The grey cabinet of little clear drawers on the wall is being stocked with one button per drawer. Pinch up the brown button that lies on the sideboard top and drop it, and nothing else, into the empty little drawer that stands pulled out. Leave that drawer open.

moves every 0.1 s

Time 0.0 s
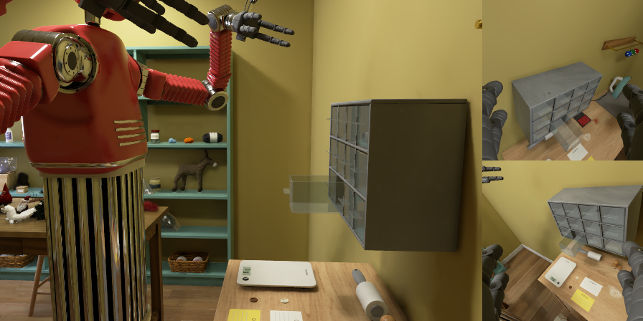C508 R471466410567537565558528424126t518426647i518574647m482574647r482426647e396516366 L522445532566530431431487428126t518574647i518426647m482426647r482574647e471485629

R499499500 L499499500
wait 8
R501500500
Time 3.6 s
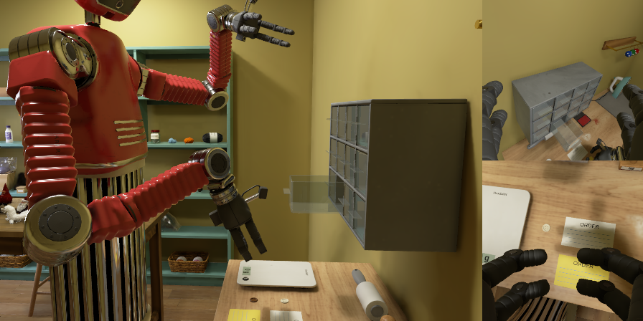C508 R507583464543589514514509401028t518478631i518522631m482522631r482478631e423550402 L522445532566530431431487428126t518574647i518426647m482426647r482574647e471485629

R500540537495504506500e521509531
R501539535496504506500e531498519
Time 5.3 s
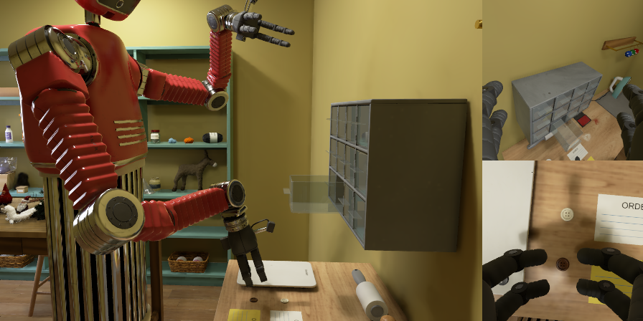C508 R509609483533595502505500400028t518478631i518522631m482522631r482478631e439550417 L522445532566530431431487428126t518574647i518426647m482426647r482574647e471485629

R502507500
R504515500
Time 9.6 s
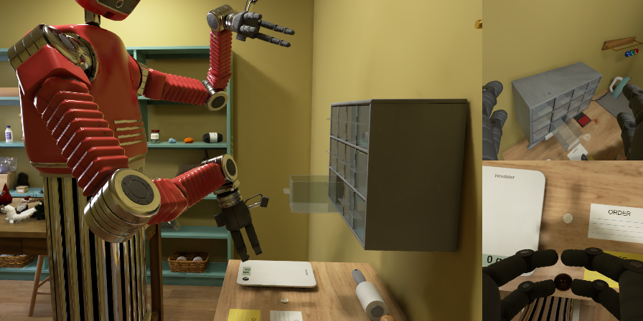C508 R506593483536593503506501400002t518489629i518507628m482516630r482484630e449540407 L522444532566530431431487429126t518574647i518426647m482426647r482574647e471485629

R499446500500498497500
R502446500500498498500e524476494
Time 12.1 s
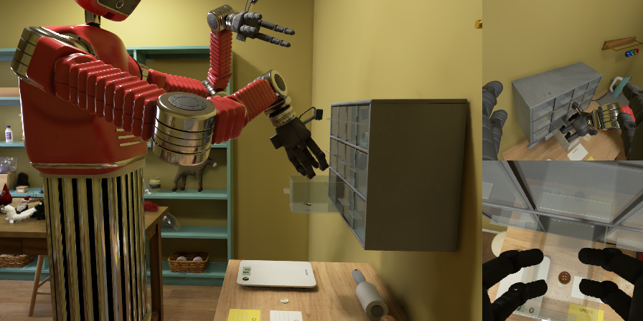C508 R544540481551586507515500401036t518473632i518525631m482526631r482474631e475508407 L522445532566530431431487428126t518574647i518426647m482426647r482574647e471485628

Rm500502500
hold
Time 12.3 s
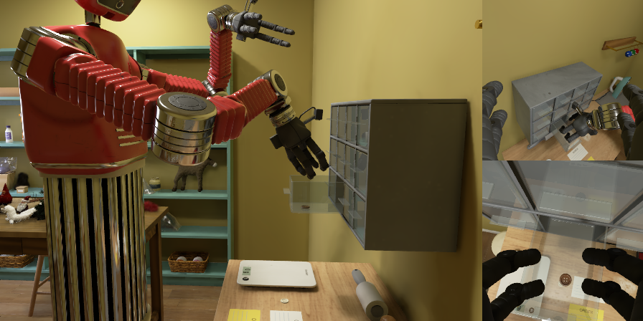C508 R544540481551586507515500401040t518471632i518527631m482528631r482472631e475508407 L522445532566530431431487428126t518574647i518426647m482426647r482574647e471485628

Rt500501499
hold
R496495500
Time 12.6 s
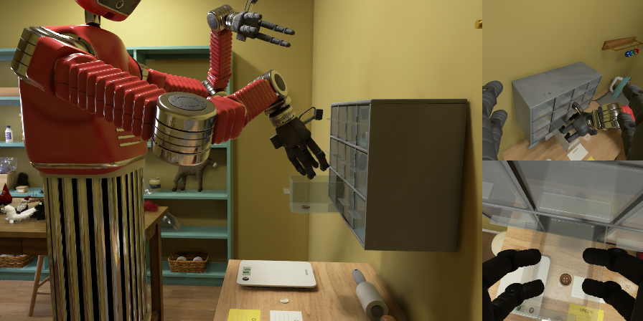C508 R544540481551586507515500401040t518472631i518528631m482528631r482472631e475508407 L522445532566530431431487428126t518574647i518426647m482426647r482574647e471485628

R491488499
R483481498
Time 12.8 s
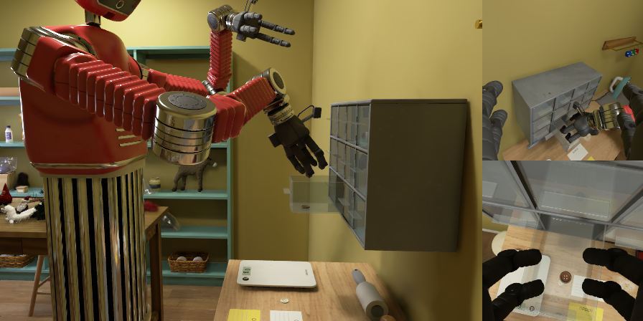C508 R543538481551586507515500401039t518472631i518528631m482528631r482472631e475507406 L522445532566530431431487428126t518574647i518426647m482426647r482574647e471485628

R474477496
R465477495
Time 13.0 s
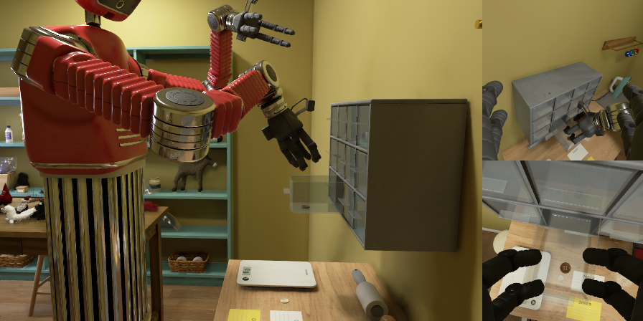C508 R537533480551586508515500401039t518472631i518528631m482528631r482472631e475505404 L522445532566530431431487429126t518574647i518426647m482426647r482574647e471485628

R459479494
R459485494e492502488
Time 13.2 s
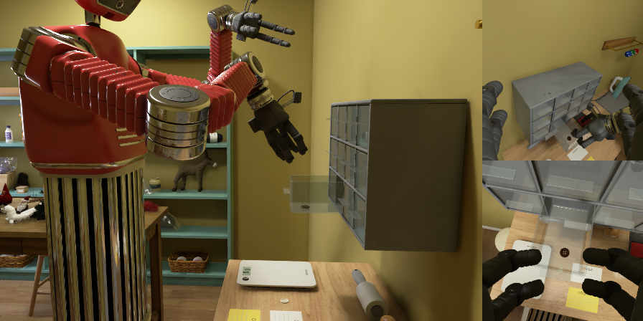C508 R529529478551586508515500401039t518472631i518528631m482528631r482472631e473504401 L522445532566530431431487429126t518574647i518426647m482426647r482574647e471485628

R463490495
R470495496e494500490
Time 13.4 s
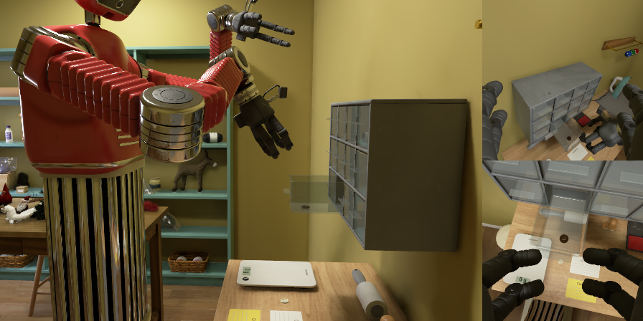C508 R521526477551586508515500401039t518472631i518528631m482528631r482472631e472505399 L522444532566530431431487429126t518574647i518426647m482426647r482574647e471485629

R477497497e497490489
R486498499e500488492
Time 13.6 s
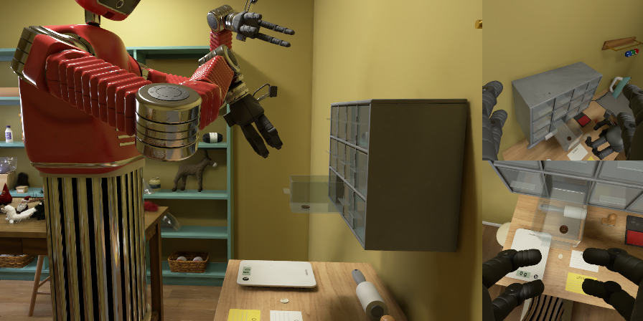C508 R516526476551586508515500401039t518472631i518528631m482528631r482472631e471503396 L522445532566530431431487429126t518574647i518426647m482426647r482574647e471485629

hold
R498499500
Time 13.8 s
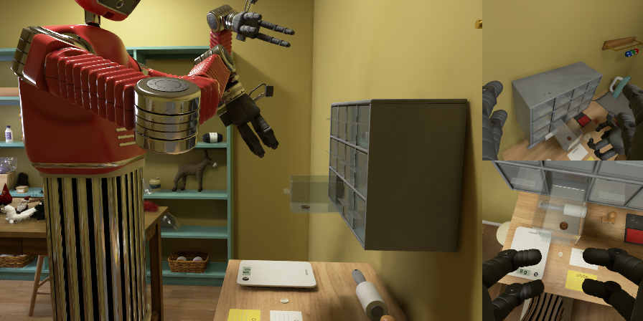C508 R514526476551586507515500401039t518472631i518528631m482528631r482472631e471502396 L522445532566530431431487428126t518574647i518426647m482426647r482574647e471485629

hold
hold
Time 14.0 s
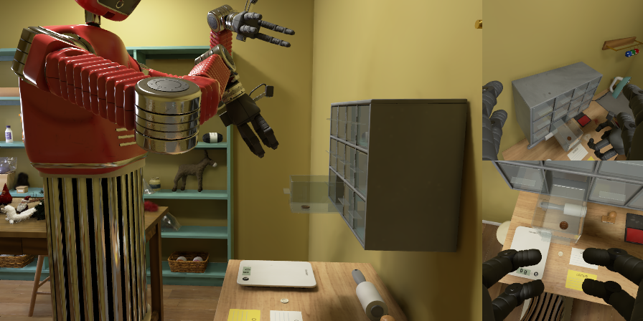C508 R514526476551586507515500401039t518472631i518528631m482528631r482472631e471502396 L522445532566530431431487428126t518574647i518426647m482426647r482574647e471485629

hold
hold
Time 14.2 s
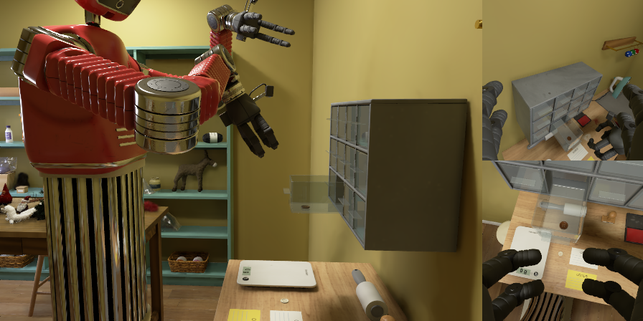C508 R514526476551586507515500401039t518472631i518528631m482528631r482472631e471502396 L522445532566530431431487428126t518574647i518426647m482426647r482574647e471485629

hold
hold
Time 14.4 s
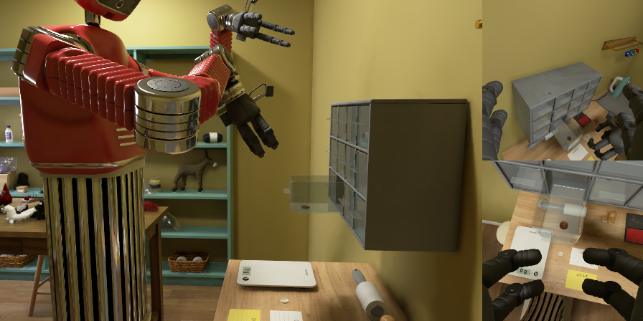C508 R514526476551586507515500401039t518472631i518528631m482528631r482472631e471502396 L522445532566530431431487428126t518574647i518426647m482426647r482574647e471485629

hold
hold
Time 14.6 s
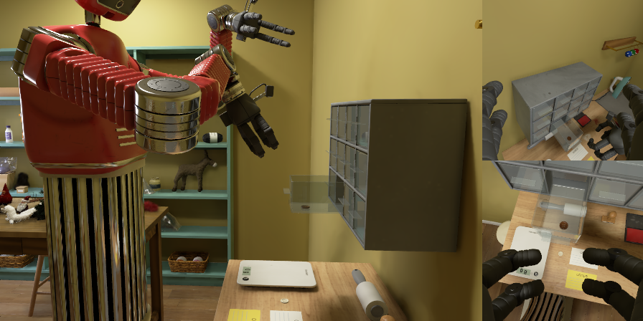C508 R514526476551586507515500401039t518472631i518528631m482528631r482472631e471502396 L522445532566530431431487428126t518574647i518426647m482426647r482574647e471485629

done
